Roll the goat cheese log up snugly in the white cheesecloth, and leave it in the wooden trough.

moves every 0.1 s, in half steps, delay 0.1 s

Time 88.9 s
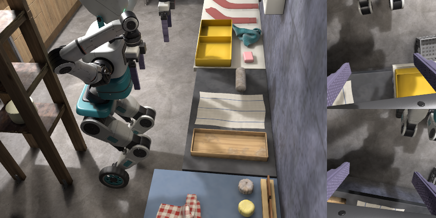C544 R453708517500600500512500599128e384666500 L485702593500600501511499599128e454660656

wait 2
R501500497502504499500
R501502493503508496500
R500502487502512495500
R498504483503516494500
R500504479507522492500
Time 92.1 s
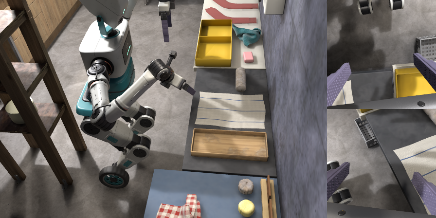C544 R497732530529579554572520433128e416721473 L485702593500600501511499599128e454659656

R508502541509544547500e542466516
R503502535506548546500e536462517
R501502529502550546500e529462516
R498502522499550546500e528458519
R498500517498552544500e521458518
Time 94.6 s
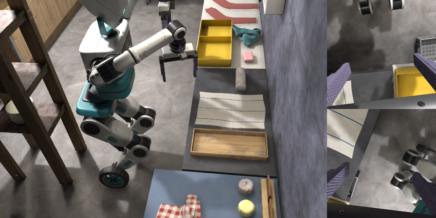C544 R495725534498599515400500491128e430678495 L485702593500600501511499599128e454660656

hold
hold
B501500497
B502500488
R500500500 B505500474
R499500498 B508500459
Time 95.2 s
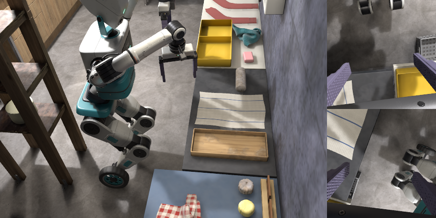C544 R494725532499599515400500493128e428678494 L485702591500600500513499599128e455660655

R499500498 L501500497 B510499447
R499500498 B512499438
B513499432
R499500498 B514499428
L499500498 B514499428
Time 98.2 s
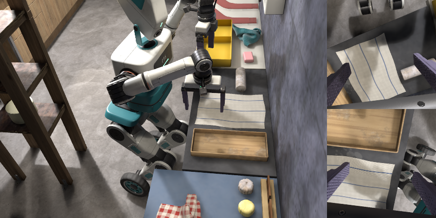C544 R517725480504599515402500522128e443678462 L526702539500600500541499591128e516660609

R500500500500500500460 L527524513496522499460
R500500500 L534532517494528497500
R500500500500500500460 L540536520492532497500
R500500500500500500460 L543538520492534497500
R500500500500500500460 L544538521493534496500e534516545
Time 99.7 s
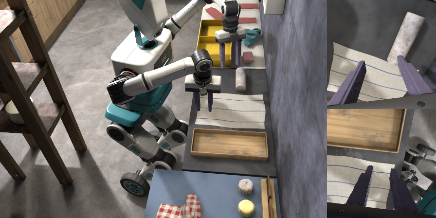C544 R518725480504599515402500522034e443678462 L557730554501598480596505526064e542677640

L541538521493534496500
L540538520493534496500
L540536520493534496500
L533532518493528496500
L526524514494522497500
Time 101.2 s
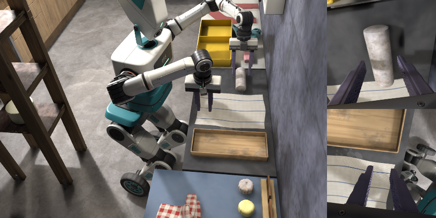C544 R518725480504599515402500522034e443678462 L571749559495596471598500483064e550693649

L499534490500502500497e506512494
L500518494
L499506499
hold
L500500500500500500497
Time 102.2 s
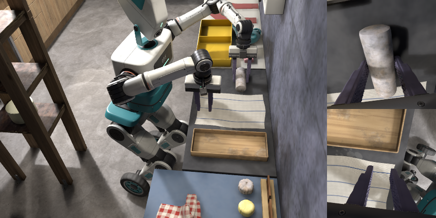C544 R518725480504599515402500522034e443678462 L570757557495596472598500481052e551696648

L500500500500500500497
hold
L500496500
R497504503 L499482499
R494510506 L496468490
R492516509 L483462469
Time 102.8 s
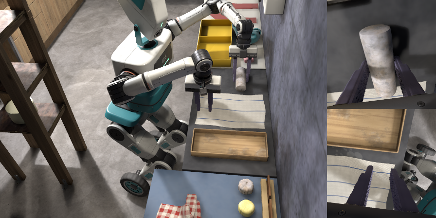C544 R518725480504599515402500522034e443678462 L570756557494596471598500482049e551696648

R490522510 L470464445
R487528513 L457476427e495474439
R485532516500498500500 L452488418e494476429
R482536518 L450496414e493484425
R480538520 L451496413e490488422
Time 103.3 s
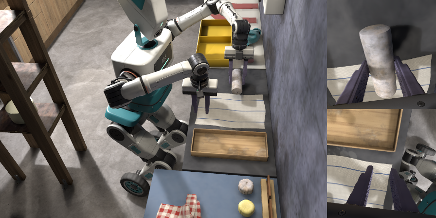C544 R514732483504599514402500521034e440680460 L561749541494596472598500481049e550690634

R482536518 L450496414499502499500e487492422
R483534517500498500500 L450496414e483494421
R486530517e494522486 L454500418e480498424
R489524514e499524484 L459506428499502501500e480502432
R492516509 L473518453
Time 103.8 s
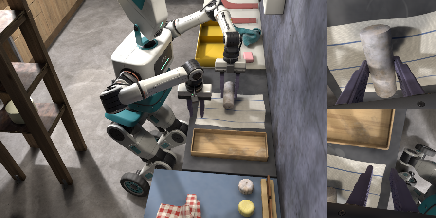C544 R510741488503599514402500520034e436684457 L548748518495596472598500481049e546688612

R494510506 L489526480
R497506503 L499518496
hold
hold
hold
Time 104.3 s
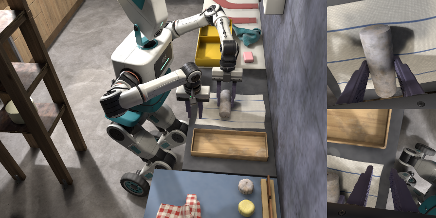C544 R509744490503599514402500520034e436686455 L544753512494596471598500480049e544690606

L500498500
hold
L497504500
L496512501
L496516501
L496516501500500500509
L497510500
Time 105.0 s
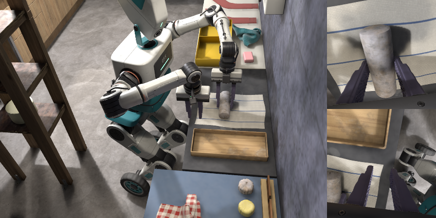C544 R509744489503599514402500520034e436686455 L544755512494596471598500480049e545691606

hold
hold
R500500503 L499496501
R501504504 L500484500
R501508507 L499466501500500500497
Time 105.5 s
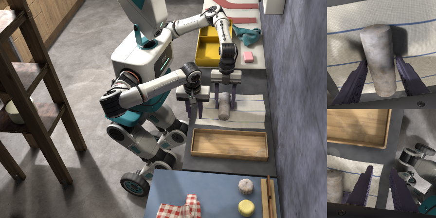C544 R509744490503599514402500520034e436686455 L543756512494596471598500480058e545691606

R501514510 L496440504e484472501
R503518514 L492428511503500500500e480464506
R503524520 L469456537506500500500e489466523
R504528521 L449496562510500499500e499472544
R504528518 L441520577511500497497e502476549
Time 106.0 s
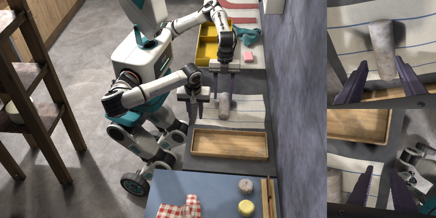C544 R509748493503599514402500520034e437686455 L540743515494596473598500480055e542684609

R504528516 L438528577511500497500e499480547
R501528510 L437532575511500500497e497482542
R501524507 L441534574511500500500
R500520503 L454538558508500500497
R500518500 L468542541508500500500
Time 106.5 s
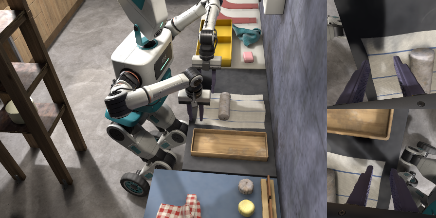C544 R510756497503599514402500520034e440687455 L524751536497598482598499480049e542678621

R500514500 L482538521506500500497
R500510500 L493530507
R500506500 L499516501501500501497
hold
L501504499500502500497
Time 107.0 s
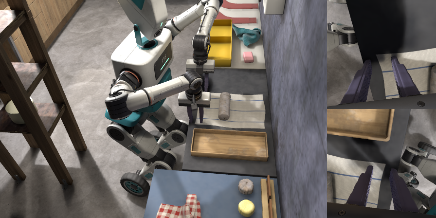C544 R510758497504599514402501520034e440688455 L519759542498599486598499480040e543680622

hold
L500504500499500501497
hold
L500504500501500501500
hold
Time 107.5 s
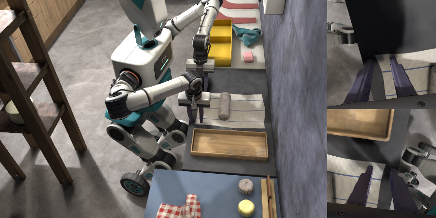C544 R510758497504599514402501520034e440688455 L519759542498599485598499480034e543680623

hold
R500506500501500501466 L500504500500500503466
hold
hold
hold
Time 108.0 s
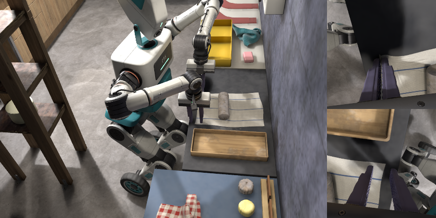C544 R510758497504599514402501520034e440689455 L519759542497599485598500480002e543680622

hold
hold
hold
hold
R494504500500500503500 L497502500
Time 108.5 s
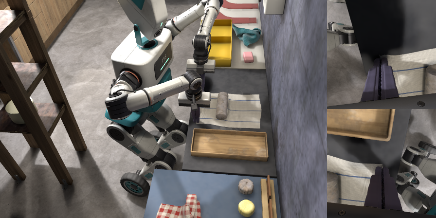C544 R510758497504599515402501520002e440689454 L519759541497599485598500480002e543680622

R484494501501498510500 L486492503503500506500
R473482504503498514500 L473480507504500513500e497496503
R463468506503498517500 L463468509503500517500
R456462507503498520500 L458462509503498520500
R459464507503500520500 L460464509504498521500
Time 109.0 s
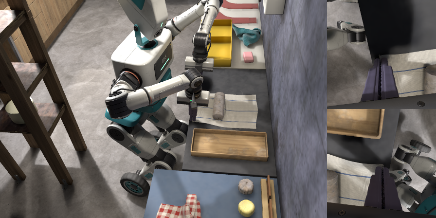C544 R505755498495599516402492519002e440687455 L514755543489599487598508480002e543679623

R467470504503500517500 L469472509504500518500
R482484502 L482484504
R494496500501500504500 L493496501
hold
hold
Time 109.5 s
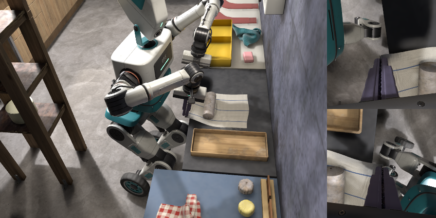C544 R498748499484597519404481519002e440686456 L507749544478597489596520481002e544681624

hold
R508486497 L510486499
R523470494 L523470497
R540456491499500501500 L537456494501498501500e496492504
R552452490499500504500 L549452493501498504500e497496500
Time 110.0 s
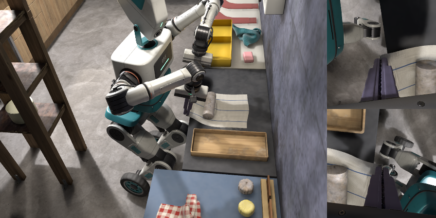C544 R500745498484597519404480519002e442684457 L510746544478597489596520481002e543680624

R562460488500500506500 L561460490501500504500e503506494
R569474487501500507500 L568474488501500507500e508514489
R572490484501500507500 L572492487503500508500e511522483
R573506485500500508500 L572508487503500508500e514528480
R566526487501500513500 L565526488503500511500e518536479
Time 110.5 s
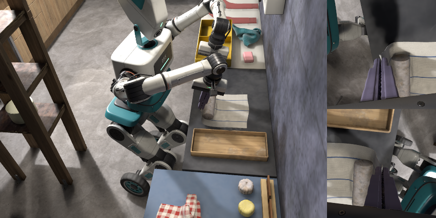C544 R517736495478595520405474518002e459680465 L526737541472596490595526482002e545683622

R557540488501500516500 L557538491503500514500e520542477
R540544491501500513500 L541542493503500514500e515540482
R523538494500500511516 L523536497503500511516
R510520496500500506500 L508520500501500507500
R503506497 L503508500
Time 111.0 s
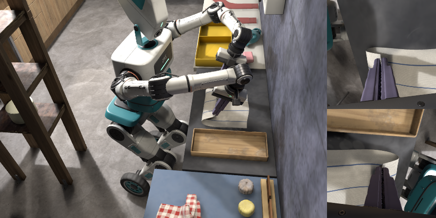C544 R530745493466591522409462517002e478688474 L539745538460591493591538483002e549693616

hold
hold
hold
hold
hold
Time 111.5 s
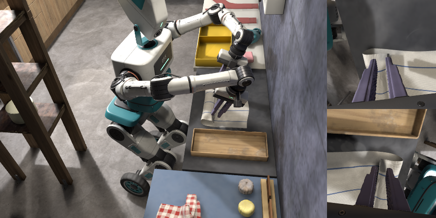C544 R531746492465591522409462517018e479688474 L539746538459591493590539483018e549694616

R501498501 L500498500
R508486497 L504492501
R514472494499500499509 L510482504
R509472508494500489500 L514472511499500496500
R499480527490500476540 L513466521497500492500
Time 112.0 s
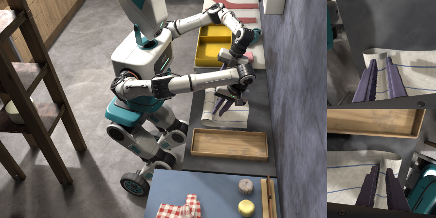C544 R532743492466591522409462518018e481688475 L540744539459591493590539483018e549693616

R489488540486500469540 L503468542497500486500
R486492545484498468523e431454485 L496474558497500480500e492464571
R486494548486498466500e432458489 L493476564496500476500e486462579
R485494547487500468500 L492474565496500476500e483468579
R485494547487500468500 L490474564497500477500e482474575
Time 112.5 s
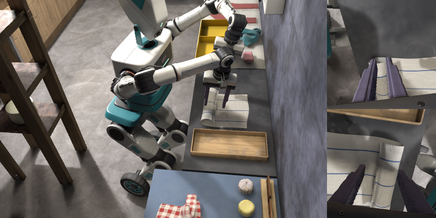C544 R530740502492599509402491520066e464677472 L541737551474596490595524482018e547685631

R485496547487500468500 L493476564497500477500e481478571
R486506545487498470500 L492478557497500480500e481484562
R487518538489498475500 L493482547497500483500e480490551
R493530524494500483500 L496488535499500487500
R496534510499500493500 L499490524500500492500
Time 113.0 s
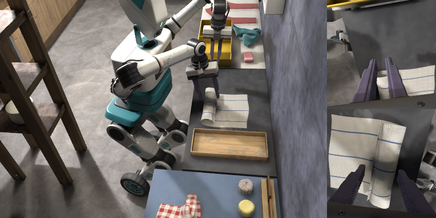C544 R526741514521598496404522518066e452669472 L539730566494599486598504482018e542680649

R499522501 L500494511
R500508500
hold
hold
R501518499500502500500
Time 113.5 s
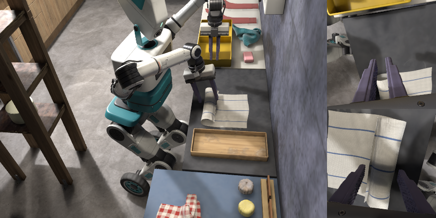C544 R526746515525597495405525518066e451670472 L539729570498599485598500482018e541680653

R504536499500504500500
R506546500
R508546500
R513530496
R518510496
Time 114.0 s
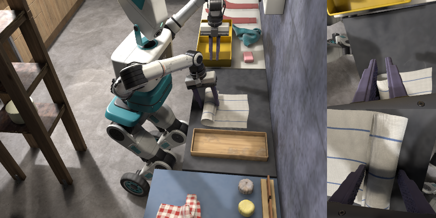C544 R528756515524597495405525520066e455671472 L539729570497599486598500482018e541680653

R521490496
R518478496
R520472497
R521472496
R528474494
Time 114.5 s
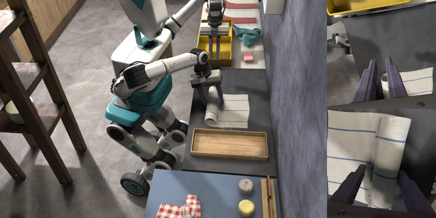C544 R533751514524597495405525520066e458672472 L539729570497599486598500482018e541680653

R532476493
R532480493
R532484493
R532490493
R531492494
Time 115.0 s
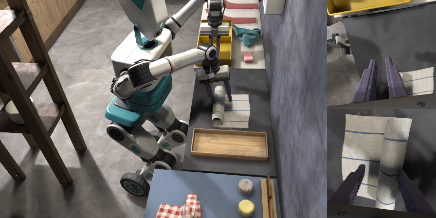C544 R542746512524597495405525520066e462672475 L539729570497599486598500482018e541680653

R530494493
R530498493
R530500493
R530500493e518500513
R528500494
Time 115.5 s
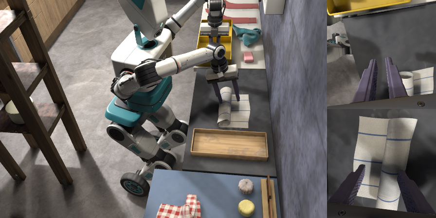C544 R550745510524597495405525520066e467673477 L539729570497599486598500482018e541680652

R527500496
R524502496
R521500496
R513490496
R504482499
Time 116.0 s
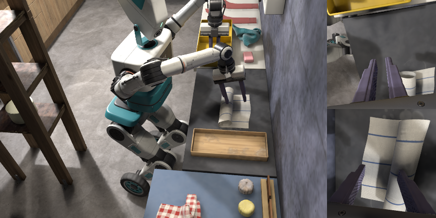C544 R556745509524597495405525520066e472675480 L539729570497599486598500482018e541680653

hold
R499496501
hold
hold
hold
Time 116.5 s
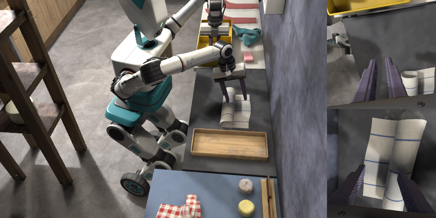C544 R556743509525597495405525520066e472674480 L539729570497599486598500482018e541680653

hold
hold
hold
hold
hold
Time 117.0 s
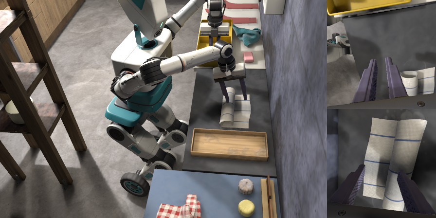C544 R556743509525597495405525520066e472674480 L539729570497599486598500482018e541680653

hold
hold
hold
hold
hold
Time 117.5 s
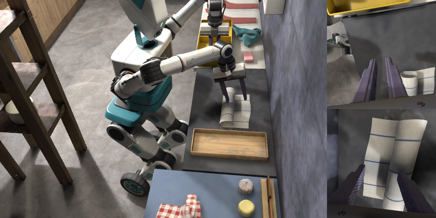C544 R556743509525597495405525520066e472674480 L539729570497599486598500482018e541680653

hold
hold
R497500500
R483500503
R468504507
R458528509
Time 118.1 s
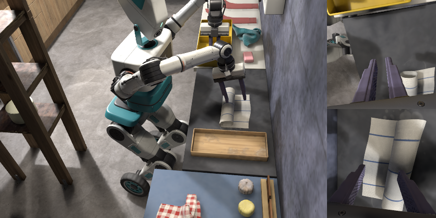C544 R555743509525597495405525520066e471674479 L539729570497599486598500482018e541680653

R460552509
R479558504
R499554501
R511534497
R518510496
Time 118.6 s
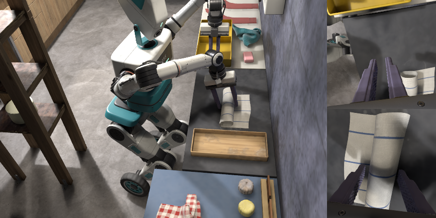C544 R548754511525597495405525520066e468675476 L539729570497599486598500482018e541680653

R521490496
R520478497
R521472496
R523472494
R528474494
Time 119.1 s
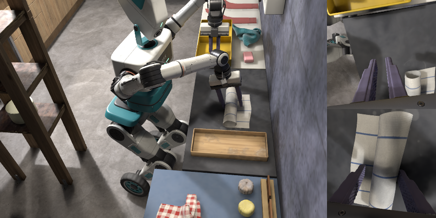C544 R553752510524597495405525520066e471676477 L539729570497599486598500482018e541680653

R532474493
R532478493
R532484493
R532490493
R532492493
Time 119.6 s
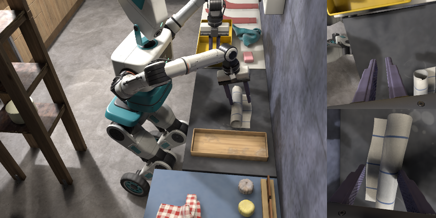C544 R561746508524597495405525520066e476677481 L539729570497599486598500482018e541680653

R531494494
R531498494
R530498493
R530500493
R528500494
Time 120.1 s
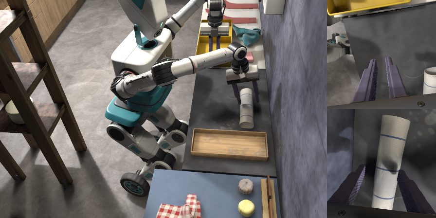C544 R570744506524597495405525520066e482680485 L539729570497599486598500482018e541680653

R527500496
R524502496
R523500494
R514492497
R504484499
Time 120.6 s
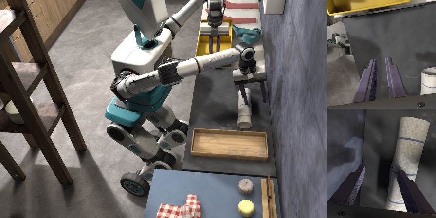C544 R577745504524597495405525520066e488684489 L539729570497599486598500482018e541680653

R500486500
R500494500
hold
hold
hold
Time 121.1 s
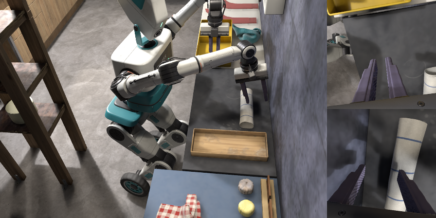C544 R577742504524597495405525520066e488683490 L539729570497599486598500482018e541680653

hold
hold
hold
hold
hold
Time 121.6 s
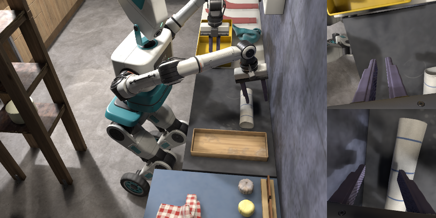C544 R577742504525597495405525520066e488683490 L539729570497599486598500482018e541680653

hold
hold
hold
hold
R496502501500502506503
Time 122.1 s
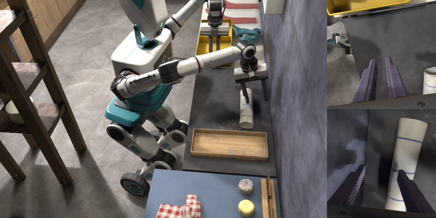C544 R577742504525597495405525520066e488683490 L539729570497599486598500482018e541680653

R490504501501500513500
R484510504504500518500
R477514506504500524500
R468522507506498525500
R463532509504498524497
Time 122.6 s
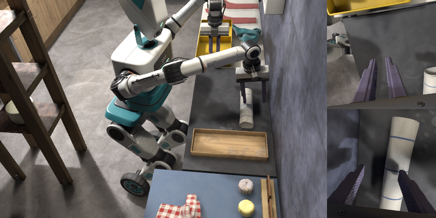C544 R574744505512599498403512521069e493687494 L539729570497599486598500482018e541680653

R472544506503500514497
R484554504500500506497
R493550499500500500497
R499538499500500500497
R500520500
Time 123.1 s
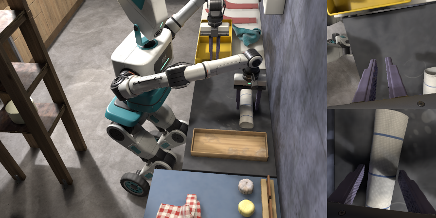C544 R568756506500600500402500520069e494691492 L539729570497599486598500482018e541680653

R500506503500500500497
hold
R500498500500500500497
hold
R500500500500500500497
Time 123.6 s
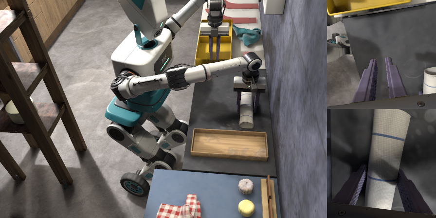C544 R568758506500600500402500520060e494692491 L539729570497599486598500482018e541680653

hold
R501500499500500500497
hold
R500500500500500500497
hold
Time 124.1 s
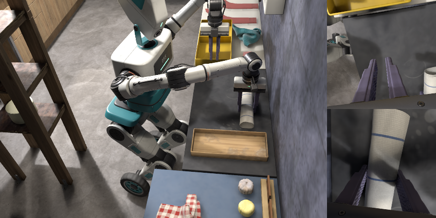C544 R568758506500600500402500520054e494692491 L539729570497599486598500482018e541680653

R500500500500500500497
hold
R500500500500500500497
R500496500500500500497
R499486501500500500497
R489466503500500500497
R479448504500498500497
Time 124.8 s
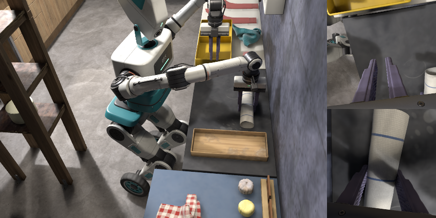C544 R567757506500600500402500520052e494692492 L539729570497599486598500482018e541680653

R470444499500488500497e473464490
R469454492500476500497e470468485
R474474486500468500497
R480490486500464500500
R483498483500462500500
